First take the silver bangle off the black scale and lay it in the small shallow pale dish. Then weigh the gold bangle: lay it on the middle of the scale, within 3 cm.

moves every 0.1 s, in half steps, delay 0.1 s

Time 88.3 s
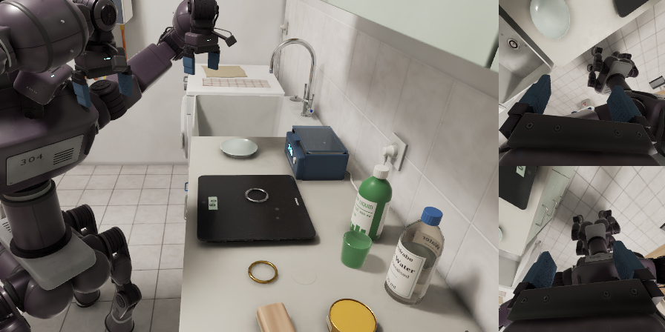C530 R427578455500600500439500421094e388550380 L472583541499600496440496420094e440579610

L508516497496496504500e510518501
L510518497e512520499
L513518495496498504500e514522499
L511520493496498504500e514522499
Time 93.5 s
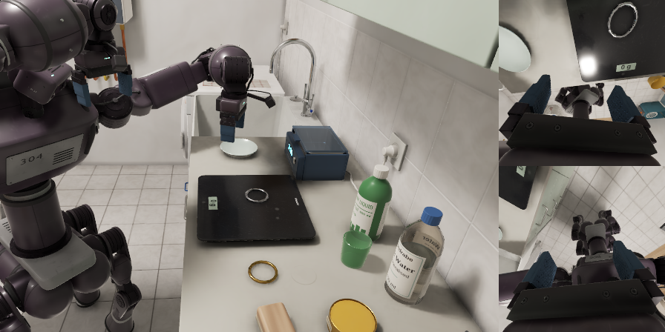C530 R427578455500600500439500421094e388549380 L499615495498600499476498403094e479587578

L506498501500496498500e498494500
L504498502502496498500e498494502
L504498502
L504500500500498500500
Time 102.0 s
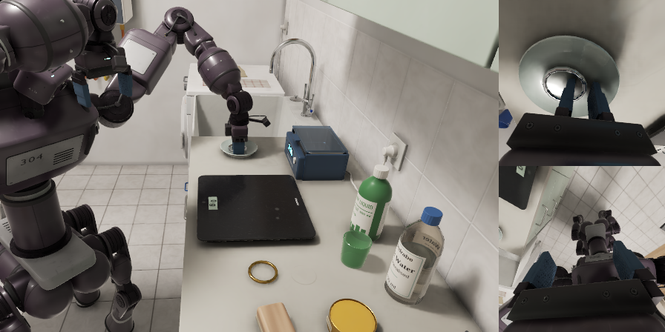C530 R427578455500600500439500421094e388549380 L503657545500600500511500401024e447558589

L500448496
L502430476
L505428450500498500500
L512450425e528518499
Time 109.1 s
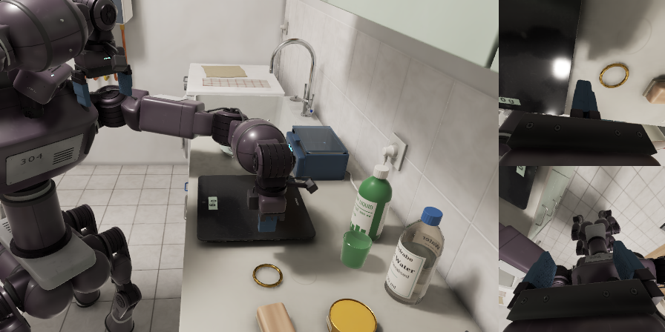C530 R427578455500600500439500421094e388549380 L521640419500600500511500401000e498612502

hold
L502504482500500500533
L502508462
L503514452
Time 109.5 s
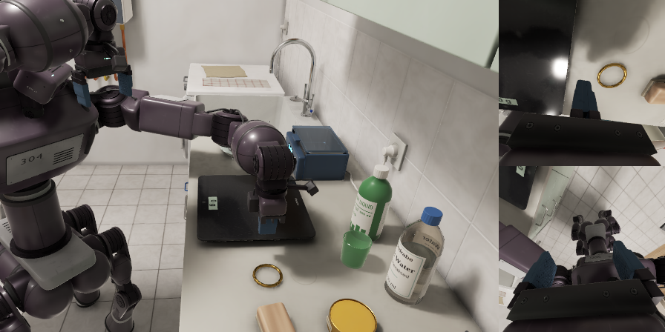C530 R427578455500600500439499421094e388549380 L522640416500600500511500401000e497612500

L505516452
L505514452
L503510452
L503514452
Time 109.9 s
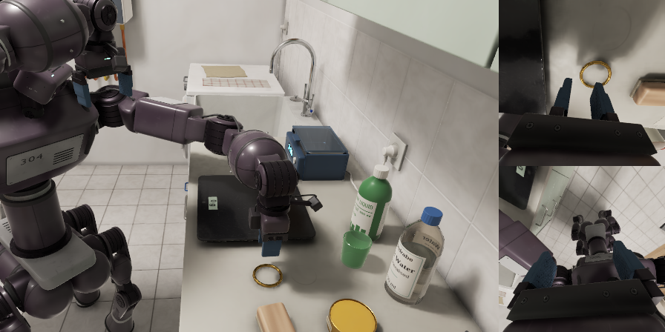C530 R427578455500600500439499421094e388549380 L522643406500600500511500401033e494612489

R500500500 L503518454
L504524458
L504530464
L501536474
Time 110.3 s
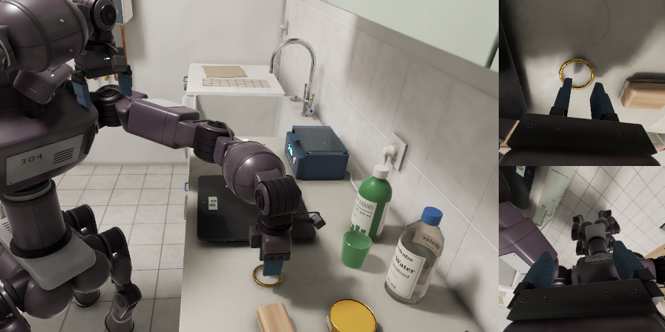C530 R427578455500600500439499421094e388549380 L523648396500600500511500401033e488612477

L502542484
L503540492
L500530498
L498516500
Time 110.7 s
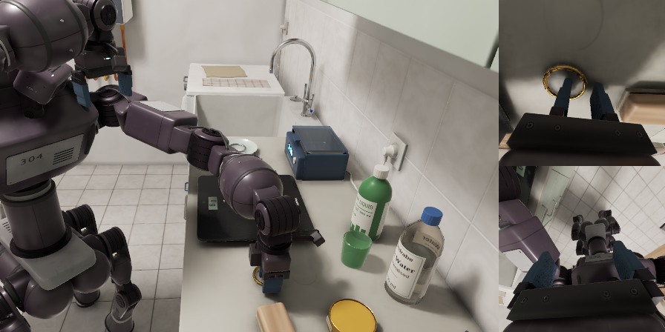C530 R427578455500600500439499421094e388549380 L523656393500600500511500401033e484615471

hold
hold
hold
L500502500500500500467
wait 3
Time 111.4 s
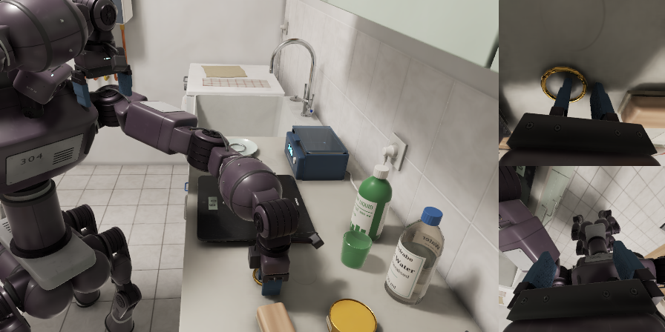C530 R427578455500600500439500421094e388549380 L523657393500600499511499401033e485616471

hold
hold
hold
hold
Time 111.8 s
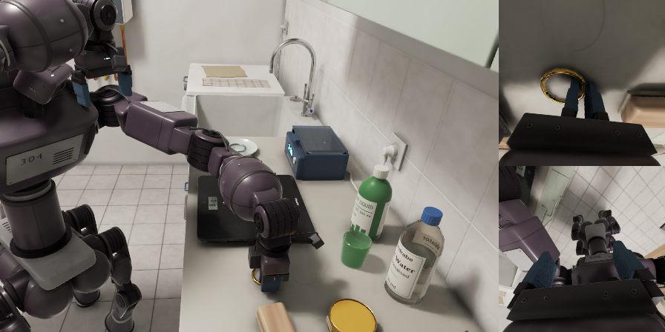C530 R427578455500600500439500421094e388549380 L523657393500600499511499401013e484616471

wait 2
L500478500
L500450504
L500422518e514460520
L498418540e528462543
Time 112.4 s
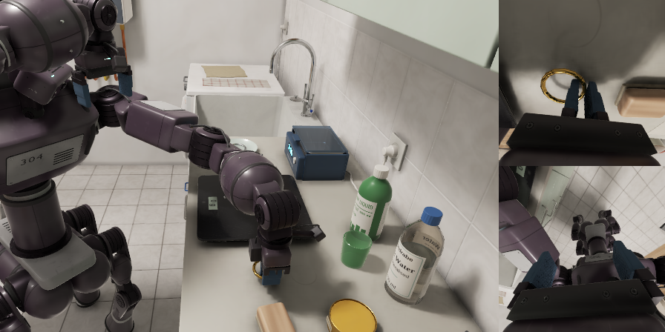C530 R427578455500600500439500421094e388549380 L523650393501600500511500401013e485614472

L499442570e544484581
L498478596
L499496608
L497498612
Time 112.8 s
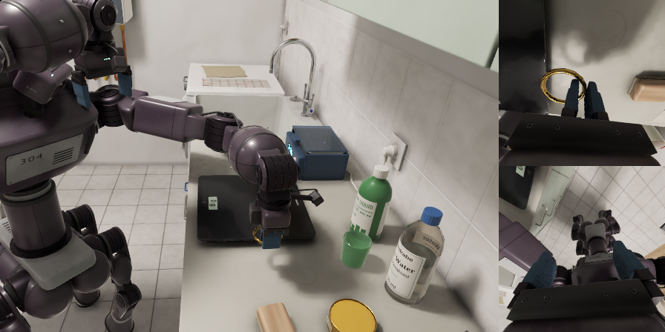C530 R428578455499600500439500421094e388549379 L523640410501600499511499401013e494611489

L495496612
L497500612
L497504612e509496613
L497504610
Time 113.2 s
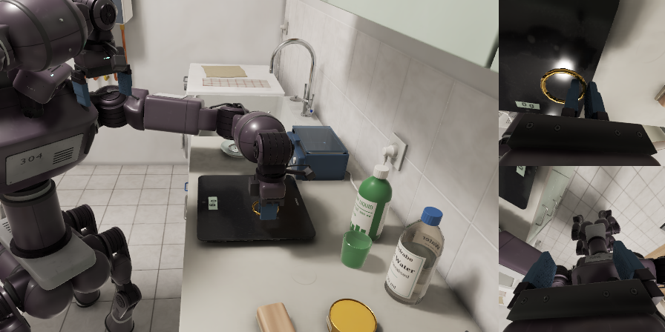C530 R427578455500600500439500421094e388549380 L522640434501600499511499401013e500613514

L496508602
L497522590
L500542560
L501550532502500500500
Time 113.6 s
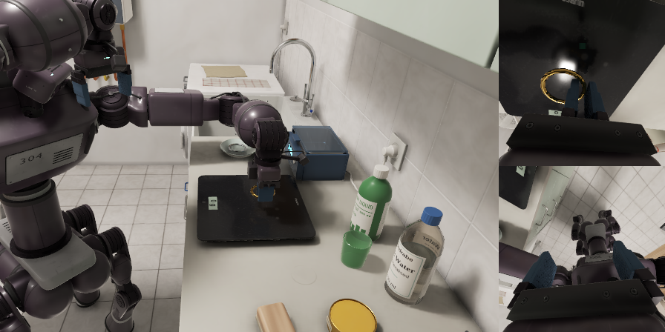C530 R427578455500600500439500421094e388549380 L522643455500600499511499401013e499612537

L499544514
L499532506
L500518502
hold
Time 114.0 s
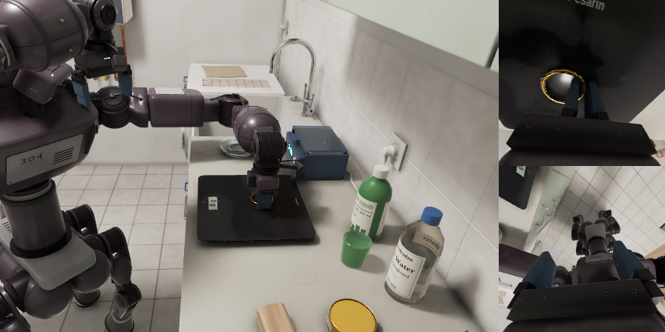C530 R427578455500600500439500421094e388549380 L522651458500600500511500401013e498615542

hold
L500502498500500500531
hold
hold
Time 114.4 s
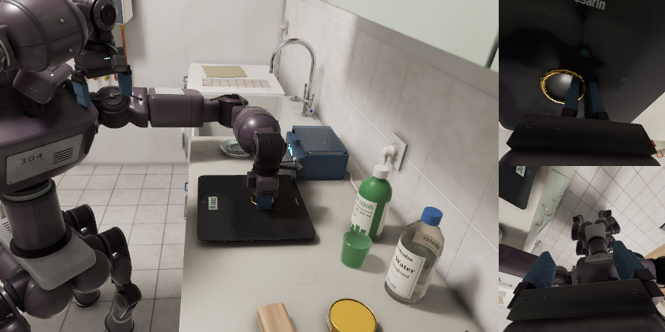C530 R427578455500600500439500421094e388549380 L522652458500600500511500401013e498615542

hold
hold
hold
hold
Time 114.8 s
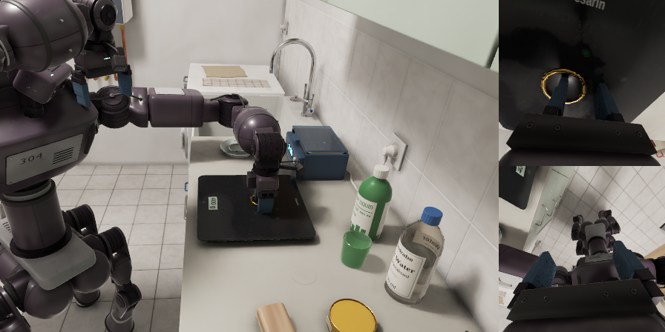C530 R427578455500600500439500421094e388549380 L522652458500600500511500401044e498615542

hold
L500488498
L500466498
L496440500
L486422501
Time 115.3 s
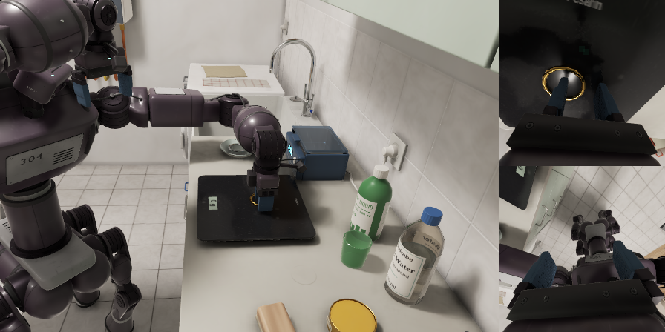C530 R428578455500600500439500421094e388549380 L522648458500600500511500401044e498614542

L476420498e503462494
L468428495e500452496
L466440495e498456498
L466448495e498464500
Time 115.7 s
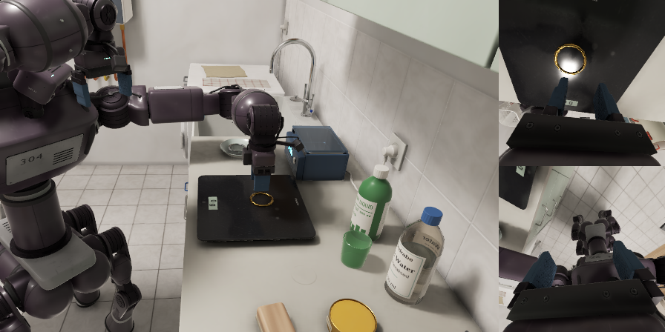C530 R427578455500600500439499421094e388549380 L517632457500600500511500401044e498606541

L474468497e498474500
L490488499
hold
L500500500
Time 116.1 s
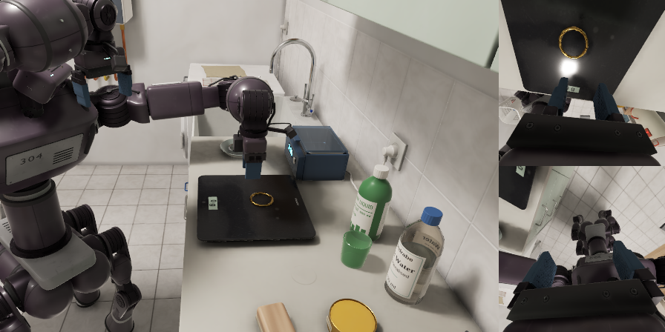C530 R427578455500600500439500421094e388549380 L512624457501600500511500401044e498600541

hold
hold
hold
hold
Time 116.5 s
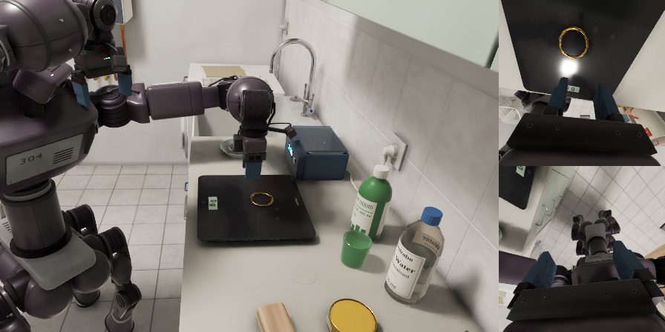C530 R427578455500600500439500421094e388549380 L512624457500600500511500401044e498600541

hold
hold
hold
hold
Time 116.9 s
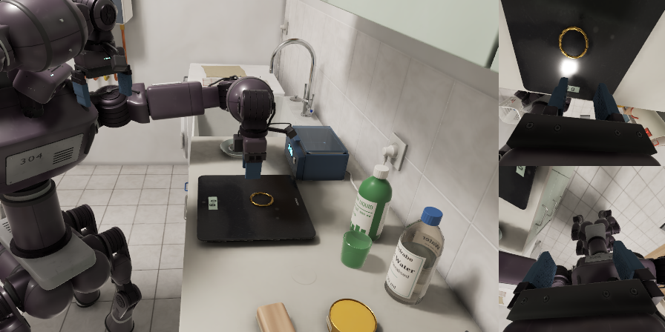C530 R427578455500600500439500421094e388549380 L512624457500600500511500401044e498600541

hold
hold
hold
hold
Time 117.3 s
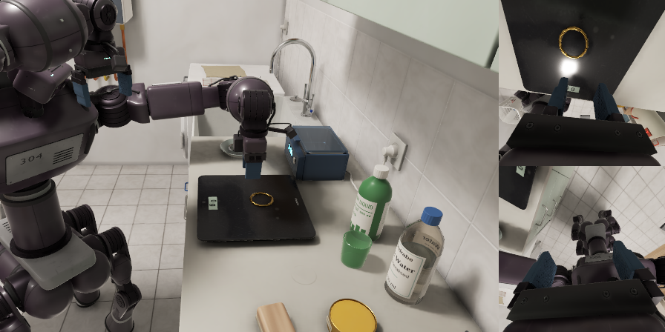C530 R427578455500600500439500421094e388549380 L512624457500600500511500401044e498600541

done
